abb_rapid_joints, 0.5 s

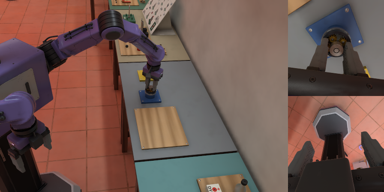R joints 144 40 61 128 101 90 -134, 342 -106 244, 0 0 -100, 0 -100 0, 94. L joints 129 18 -51 95 55 -54 30, 357 606 66, -1 0 -100, -100 -6 1, 31. Torso joints 778. Camera 863 -378 956, -37 66 -65, 84 53 7
T_ROB_R: MoveAbsJ [143.6,40.1,61.2,128.3,100.8,90.1,-133.8], vmax, fine, tool0;
T_ROB_R: g_MoveTo 94.0;
T_ROB_L: MoveAbsJ [129.4,18.3,-51.1,95.3,55.2,-54.0,29.6], vmax, fine, tool0;
T_ROB_L: g_MoveTo 30.9;
Set_torso [777.8];

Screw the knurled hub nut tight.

T_ROB_R: MoveAbsJ [143.7,40.1,61.3,128.1,100.9,90.3,-134.0], vmax, fine, tool0;
T_ROB_L: MoveAbsJ [123.0,13.3,-55.6,95.6,68.3,-59.7,94.7], vmax, fine, tool0;
Set_torso [776.7];
